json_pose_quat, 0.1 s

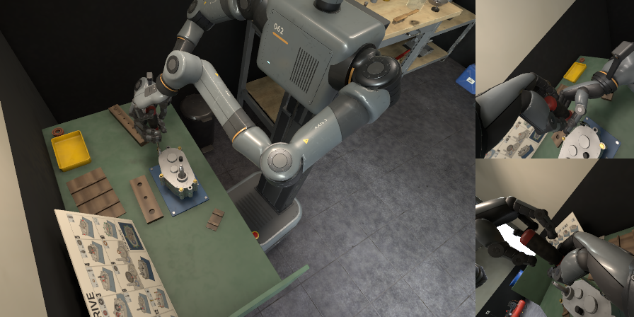R 465 -177 1084, -19 98 0, 98 19 0, 5, tips 17 36 123, 24 58 124, 6 57 124, -14 58 121. L 471 -201 1138, 0 -1 -100, -86 50 0, 41, tips 17 -18 123, 26 -76 125, 6 -76 125, -13 -40 66. Base. Camera 698 392 1807, -42 -39 -82, -77 62 10
{"right": {"position": [0.465, -0.177, 1.084], "rotation": [0.544, -0.450, -0.545, -0.451], "gripper": 0.005, "thumb": [0.017, 0.036, 0.123], "index": [0.024, 0.058, 0.124], "middle": [0.006, 0.057, 0.124], "ring": [-0.014, 0.058, 0.121]}, "left": {"position": [0.471, -0.201, 1.138], "rotation": [0.004, 0.499, -0.867, 0.003], "gripper": 0.041, "thumb": [0.017, -0.018, 0.123], "index": [0.026, -0.076, 0.125], "middle": [0.006, -0.076, 0.125], "ring": [-0.013, -0.040, 0.066]}, "base": [0.000, 0.000, 0.000]}

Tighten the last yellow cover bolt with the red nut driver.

{"right": {"gripper": 0.004, "thumb": [0.017, 0.037, 0.123]}, "left": {"position": [0.471, -0.202, 1.139], "rotation": [0.003, 0.498, -0.867, 0.002], "thumb": [0.017, -0.017, 0.123], "middle": [0.006, -0.076, 0.124]}}
